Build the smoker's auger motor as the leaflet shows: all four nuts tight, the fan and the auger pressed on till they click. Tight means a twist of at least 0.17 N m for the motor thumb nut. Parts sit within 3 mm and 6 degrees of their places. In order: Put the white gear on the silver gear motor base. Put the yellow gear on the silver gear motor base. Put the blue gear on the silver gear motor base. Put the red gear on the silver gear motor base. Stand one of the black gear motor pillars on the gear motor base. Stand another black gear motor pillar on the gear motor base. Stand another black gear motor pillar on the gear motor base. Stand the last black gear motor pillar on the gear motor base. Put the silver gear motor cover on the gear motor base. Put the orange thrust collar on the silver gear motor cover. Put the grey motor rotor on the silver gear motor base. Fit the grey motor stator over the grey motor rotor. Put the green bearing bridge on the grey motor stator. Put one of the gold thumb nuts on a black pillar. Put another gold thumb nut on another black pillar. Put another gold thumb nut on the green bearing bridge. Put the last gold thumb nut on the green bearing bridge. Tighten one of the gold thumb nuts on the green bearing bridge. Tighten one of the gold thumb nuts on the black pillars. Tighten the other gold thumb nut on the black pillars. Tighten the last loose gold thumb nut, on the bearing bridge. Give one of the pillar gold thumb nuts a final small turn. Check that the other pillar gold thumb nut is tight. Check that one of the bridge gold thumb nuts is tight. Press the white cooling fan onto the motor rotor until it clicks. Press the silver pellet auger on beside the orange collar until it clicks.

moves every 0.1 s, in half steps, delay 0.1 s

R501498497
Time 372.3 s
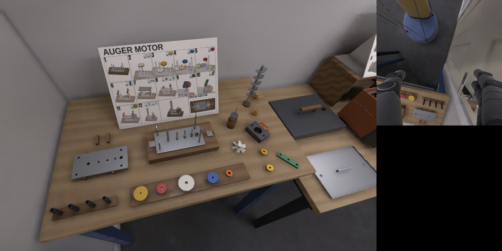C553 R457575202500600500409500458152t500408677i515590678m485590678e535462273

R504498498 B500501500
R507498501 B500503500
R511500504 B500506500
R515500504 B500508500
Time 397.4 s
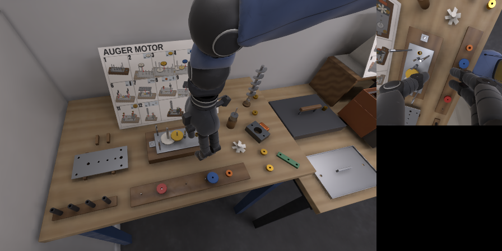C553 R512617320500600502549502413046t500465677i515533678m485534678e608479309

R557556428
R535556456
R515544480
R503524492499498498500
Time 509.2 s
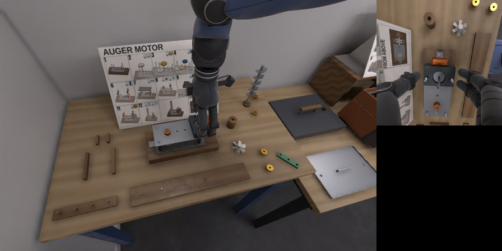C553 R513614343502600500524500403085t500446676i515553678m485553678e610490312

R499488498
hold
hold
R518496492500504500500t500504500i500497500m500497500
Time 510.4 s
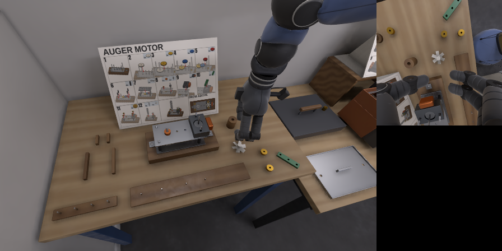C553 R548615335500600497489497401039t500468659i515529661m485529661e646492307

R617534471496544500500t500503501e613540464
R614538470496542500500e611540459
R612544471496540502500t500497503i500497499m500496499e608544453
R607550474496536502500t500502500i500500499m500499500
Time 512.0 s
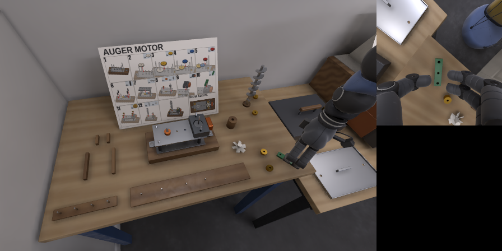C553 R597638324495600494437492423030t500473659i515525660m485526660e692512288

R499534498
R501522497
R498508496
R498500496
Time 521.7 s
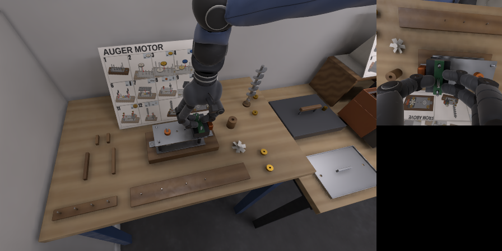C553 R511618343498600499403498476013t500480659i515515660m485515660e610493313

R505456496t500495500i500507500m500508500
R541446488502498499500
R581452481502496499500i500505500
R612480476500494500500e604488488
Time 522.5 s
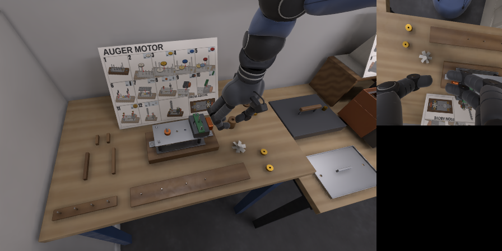C553 R540612337499600500405499469027t500474659i515524660m485524660e639489308

R615560478501490497500
R610568481501490497500
R599574481499492498500e576542479
R569564486500496500500e546534486
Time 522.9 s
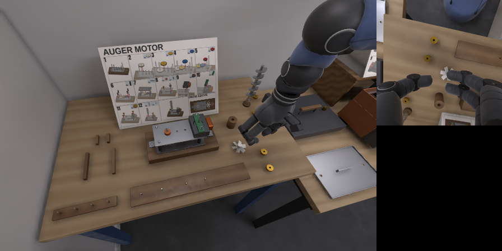C553 R565626333500600500408500462027t500474659i515524660m485524660e661497303

R538546492502498499500
R514522496
hold
hold
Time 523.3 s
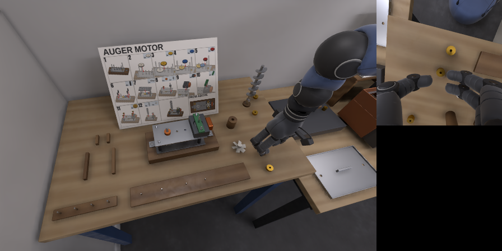C553 R576637332500600501408500460027t500474659i515524660m485524660e668502301

hold
hold
hold
R498516496
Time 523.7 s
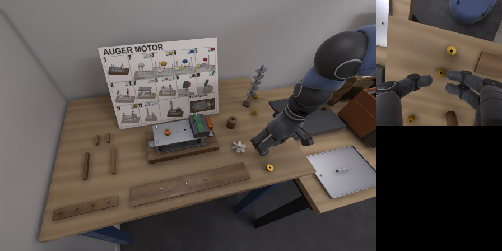C553 R576637332500600501408500460027t500474659i515524660m485524660e668502301

R498534496e501540506
R500542496e502552505
R500538496e500544504
R500526496
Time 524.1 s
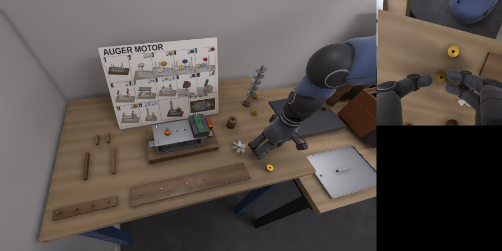C553 R576644331501600500408501460027t500474659i515524660m485524660e668508302

R499510498
hold
R498498496
hold
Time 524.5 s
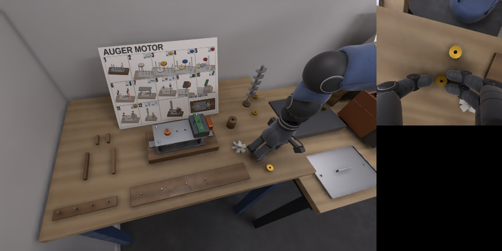C553 R576647331500600501408501460027t500474659i515524660m485524660e668511302

hold
Rt500506500i500496500m500496500
Rt500507500m500495500
Ri500496500
Rt500504500i500496500m500495500
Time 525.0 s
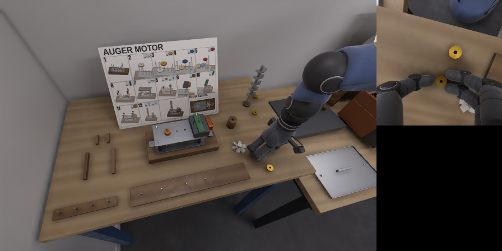C553 R576647331500600501408501460020t500479659i515521660m485521660e668511302

Ri500496500m500495500
Rt500502500i500496501
Rt500499499i500499500m500500499
Rt500501498i500499499m500499499
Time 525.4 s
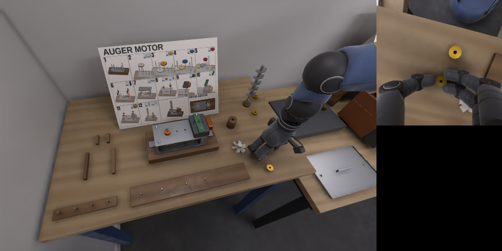C553 R576647331500600501408501460013t500482659i515518660m485517660e668511302

Rt500504497i500497498m500497498
Rt500505497i500497498
Rt500505498i500496498m500495498
R499494498
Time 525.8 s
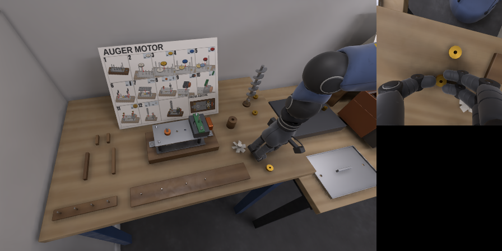C553 R576647331500600501408501460012t500483657i515517660m485516659e668511302

R497490497i500496498
R494474496i500495498
R486456493
R463428491
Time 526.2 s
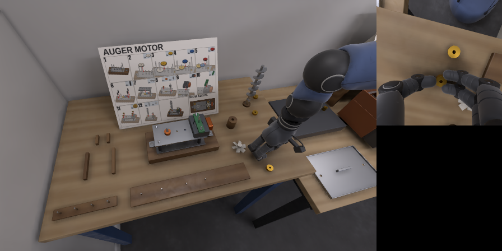C553 R575645331500600501408500460011t500483658i515517659m485516659e668510302

R438408489e459456512
R418404493e436450518
R405412499e424454521
R395426506e410462523
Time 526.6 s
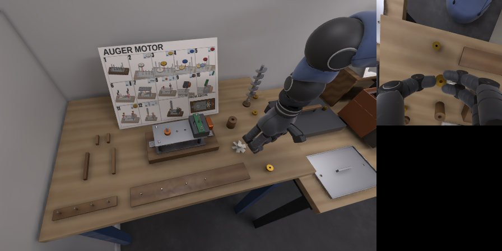C553 R564628330500600501408500460011t500483658i515516659m485516659e660501304

R389436511
R385446513
R380456512
R377466514e382484516
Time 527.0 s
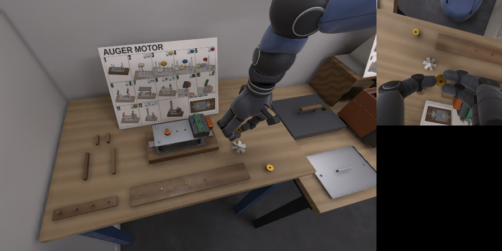C553 R540614333500600501408500460011t500483658i515516659m485516659e640493309

R376474517e378488512
R374480518e376498508
R375490515e379508504
R375500515e375514500
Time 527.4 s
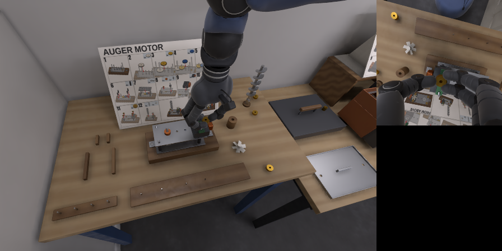C553 R513609337501600500408501460011t500483658i515516659m485516659e613490312

R377512514e375522495
R382530512e378534492
R395544510501500502500e388542489
R428548506
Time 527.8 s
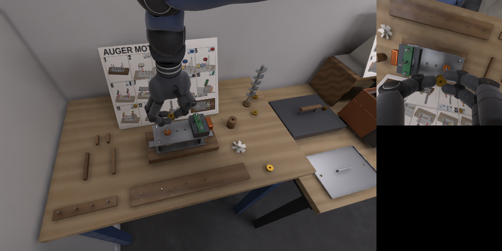C553 R487612341501600500408501460011t500483658i515516659m485516659e586494311

R462538504
R489522500
hold
hold
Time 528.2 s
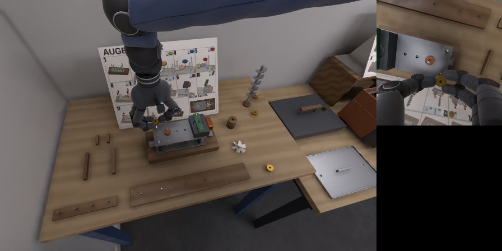C553 R476621343501600500408500460011t500483658i515516659m485516659e575500310

hold
hold
hold
R501498497
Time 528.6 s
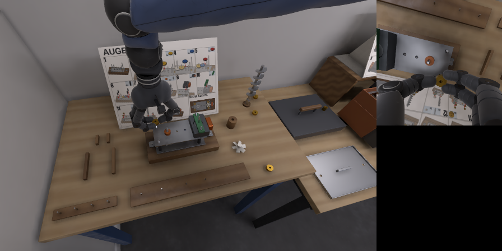C553 R476621342500600500408500460011t500483658i515516659m485516659e575500310

hold
R501498497
hold
hold
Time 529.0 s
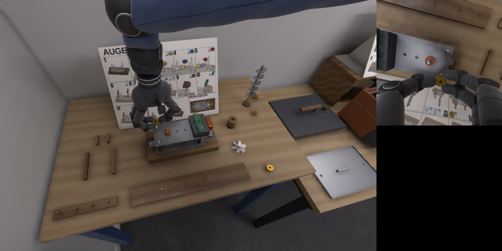C553 R476621343500600500408500460011t500483658i515516659m485516659e575500310

hold
R498498496
R497502497
R497506497
R498508496
R498508496
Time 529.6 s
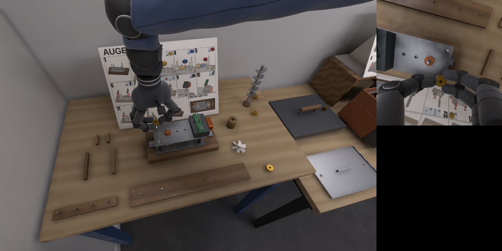C553 R476622343500600500408500460011t500483658i515516659m485516659e575501310

R501508497
R501508497
R499508498
R499508498
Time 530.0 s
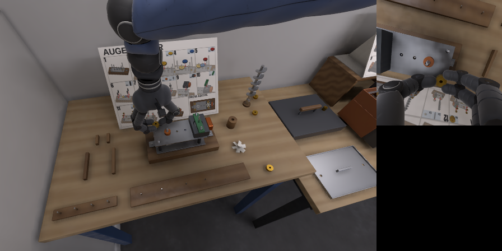C553 R476624342500600500408500460011t500483658i515516659m485516659e575502310

R499508498
R501508497
hold
R499498498
